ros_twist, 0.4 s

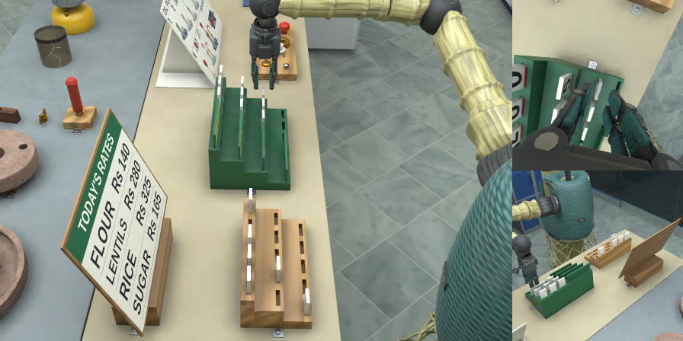R 692 -528 153, -1 0 -100, -98 -20 1, 30. Camera 459 763 1027, 14 -72 -68, -98 -21 2

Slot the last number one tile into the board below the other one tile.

twist: {linear: {x: -0.029, y: 0.186, z: 0.086}, angular: {x: 0.00, y: 0.00, z: 0.00}}
gripper: {position: 0.030}
